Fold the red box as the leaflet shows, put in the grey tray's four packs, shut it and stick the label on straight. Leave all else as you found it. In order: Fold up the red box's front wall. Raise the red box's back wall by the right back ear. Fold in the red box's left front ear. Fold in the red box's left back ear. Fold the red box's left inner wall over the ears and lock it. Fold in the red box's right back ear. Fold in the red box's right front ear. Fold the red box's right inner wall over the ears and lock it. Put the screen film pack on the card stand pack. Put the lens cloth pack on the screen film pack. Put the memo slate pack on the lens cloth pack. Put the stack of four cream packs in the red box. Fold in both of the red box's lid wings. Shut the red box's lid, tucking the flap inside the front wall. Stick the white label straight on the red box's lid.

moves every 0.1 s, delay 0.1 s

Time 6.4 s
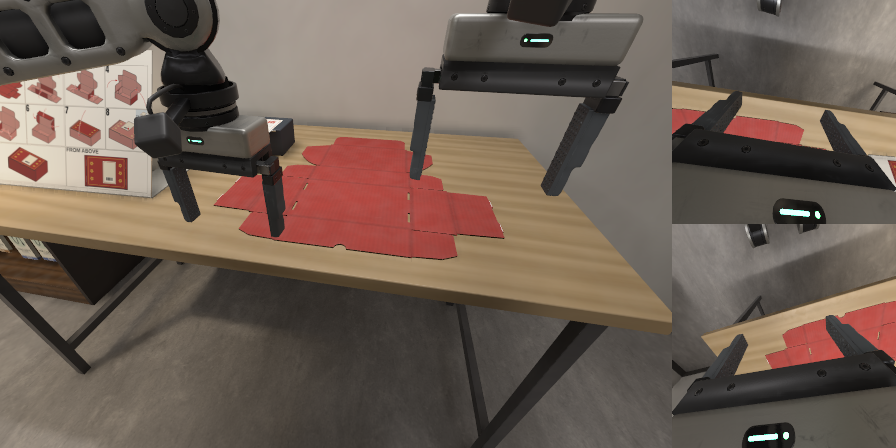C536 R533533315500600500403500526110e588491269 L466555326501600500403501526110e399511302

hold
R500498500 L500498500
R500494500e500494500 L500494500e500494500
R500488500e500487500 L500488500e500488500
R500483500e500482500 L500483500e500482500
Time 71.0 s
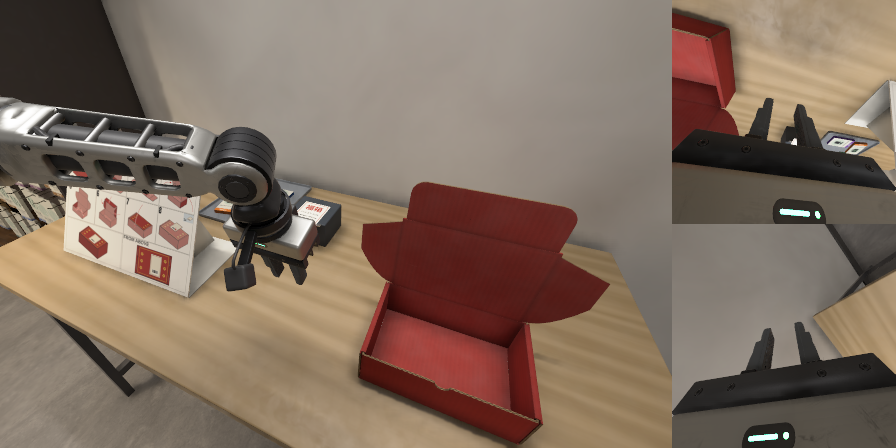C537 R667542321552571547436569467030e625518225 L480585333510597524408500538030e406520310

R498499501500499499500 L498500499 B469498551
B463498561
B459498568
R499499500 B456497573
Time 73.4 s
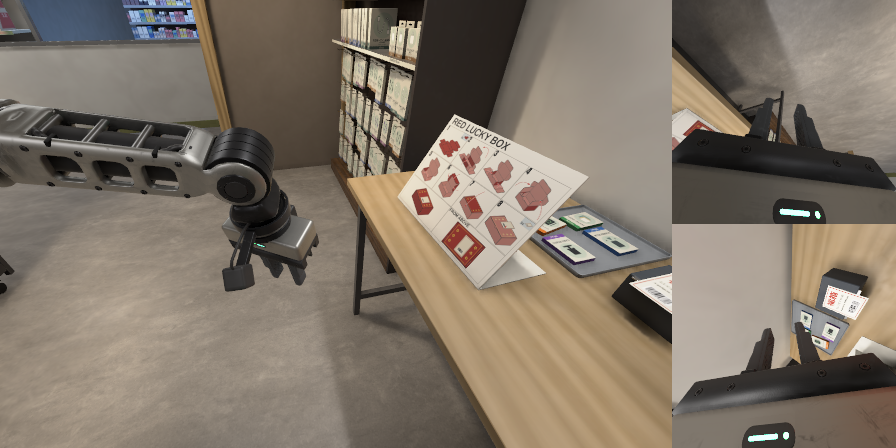C536 R667542322553571547437570466030e625518227 L480585333510597524408500538030e404520308

B560504577
B558504573
B554504568
B548503561
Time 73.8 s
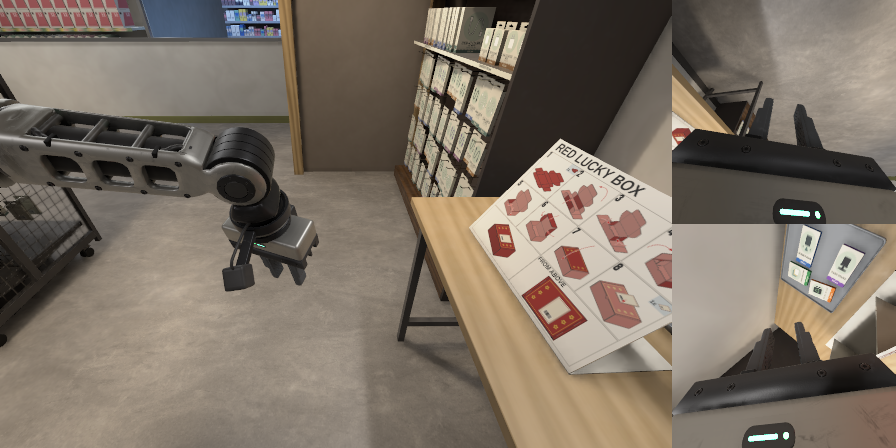C536 R667542322553571547437570466030e625518226 L480585333510597523408500538030e404520308

B540502552
R500499498 L500499499 B533501542
R501499498 B525501532
R501499498 B516500521
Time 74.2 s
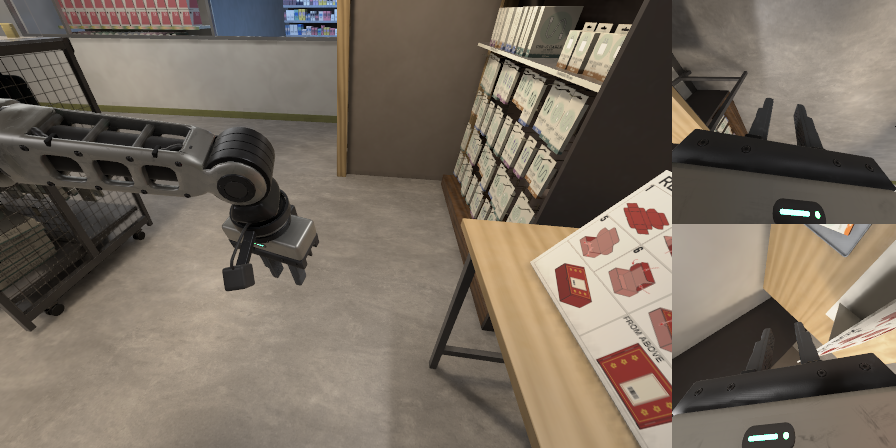C536 R667542322553571547437570466030e625518223 L480585333510597523408500538030e405520308

L501499499 B507500509
R501499497
hold
hold
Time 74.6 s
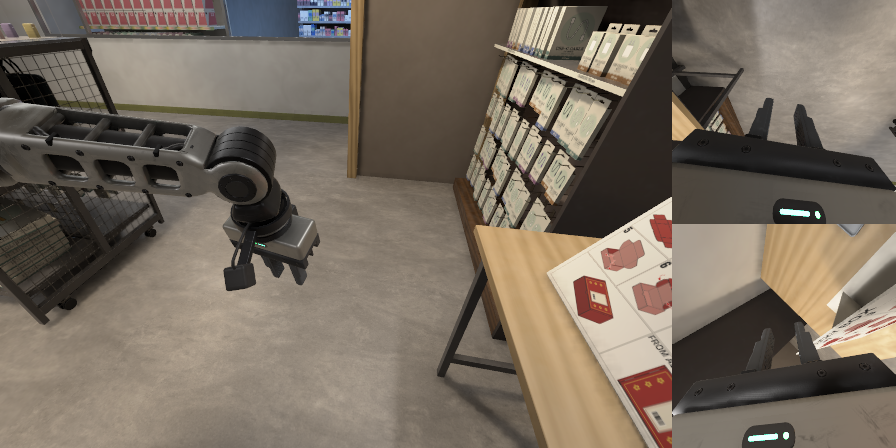C536 R668542322553571547437570466030e625518226 L480585333510597524408500538030e405520309

hold
hold
B507500495
B520500487
B535499478
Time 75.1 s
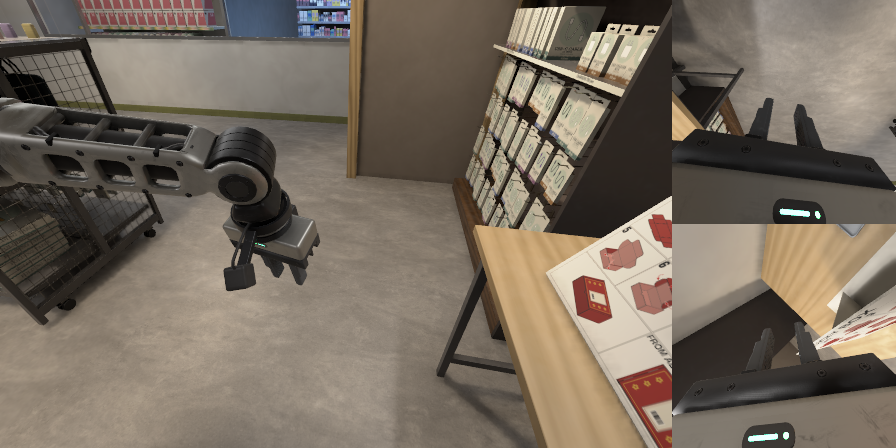C536 R668542322553570547437570466030e626518227 L481584333510597524408500538030e406520311

R502502502 B547499470
B555498464
L501500500 B559498462
R500501500 B559498462
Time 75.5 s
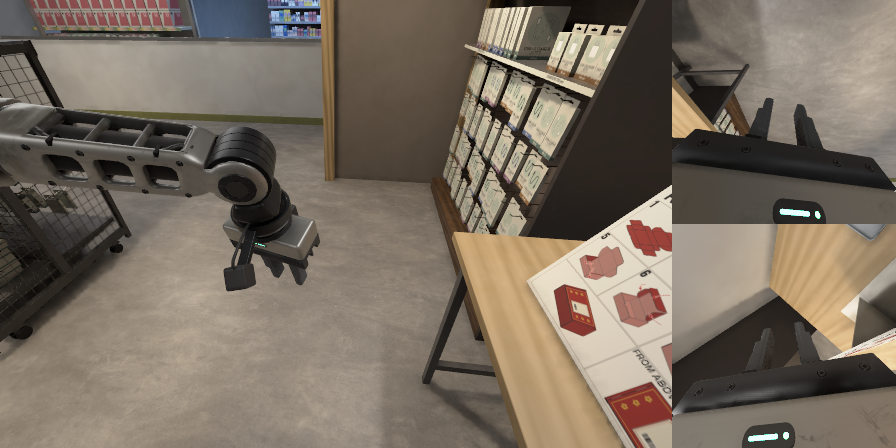C536 R668542321553571547437570466030e627518227 L481585333510597524408500538030e407520313

B554498465
B544499471
R500499499 B532499479
B517500489
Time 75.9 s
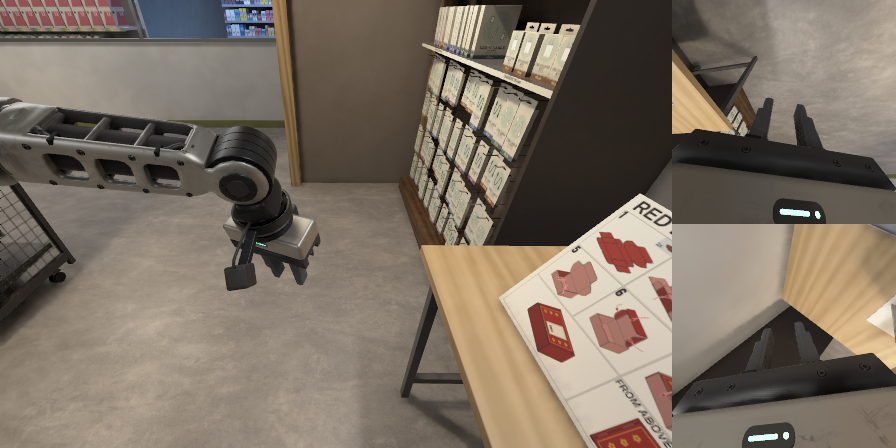C537 R668542321553571547437570466030e626518226 L481585333510597523408500538030e406520310

R499499500 L499499499
hold
hold
hold
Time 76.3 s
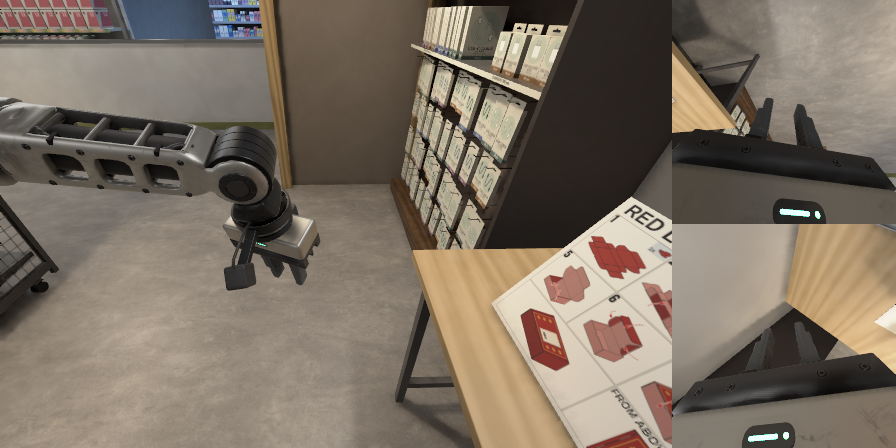C536 R668542322553571547437570466030e626518226 L481584333510597524408500538030e405520309

hold
hold
R508513480499503507540
R516526461499507514540
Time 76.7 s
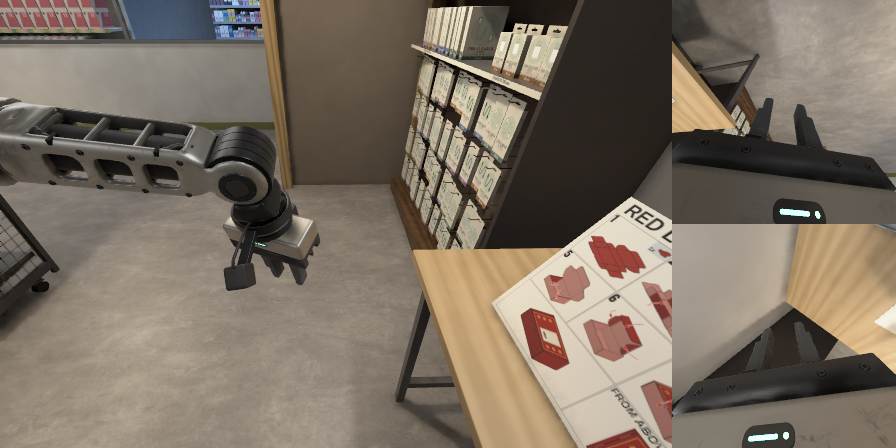C536 R668542321552571547436569466030e626519224 L481584333510597524408500538030e405520308

R520531453499508517540
R519530454498508517533
R518530454498508517500
R518531454499508517500
